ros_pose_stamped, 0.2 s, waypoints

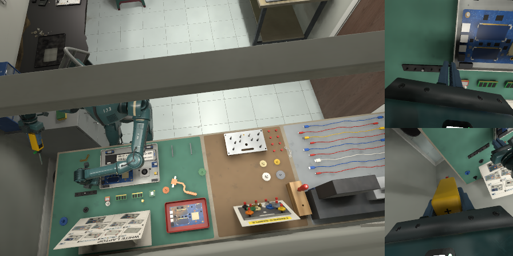R 336 -289 350, 58 -8 -81, 14 99 0, 42. L 475 -33 59, 1 -1 -100, -7 100 -1, 5. Base. Camera 659 643 1529, -39 -9 -92, -14 99 -3
right_pose: {position: {x: 0.3362, y: -0.2886, z: 0.3501}, orientation: {x: 0.068, y: 0.950, z: -0.020, w: 0.305}}
right_gripper: {position: 0.0418}
left_pose: {position: {x: 0.4748, y: -0.0325, z: 0.0592}, orientation: {x: -0.035, y: 0.999, z: -0.005, w: 0.006}}
left_gripper: {position: 0.0051}
base: {forward: 0.0000, left: 0.0000, turn_left: 0.000}

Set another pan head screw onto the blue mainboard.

right_pose: {position: {x: 0.3355, y: -0.2881, z: 0.3507}, orientation: {x: 0.069, y: 0.950, z: -0.018, w: 0.304}}
right_gripper: {position: 0.0320}
left_pose: {position: {x: 0.4327, y: 0.0009, z: 0.0600}, orientation: {x: -0.042, y: 0.999, z: -0.003, w: 0.000}}
left_gripper: {position: 0.0046}
base: {forward: -0.0001, left: -0.0001, turn_left: 0.000}
